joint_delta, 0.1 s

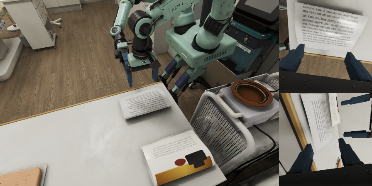R joints 1 62 35 79 33 30 -20, 437 212 875, 3 93 -36, 1 36 93, 60. L joints 26 24 19 81 -29 67 -92, 412 348 907, 0 0 -100, 100 -2 0, 94. Torso joints 283. Camera 553 759 1308, -20 -64 -74, -95 33 -3

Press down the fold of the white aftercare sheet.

R549449519567507503488530 L509446503545518505506500
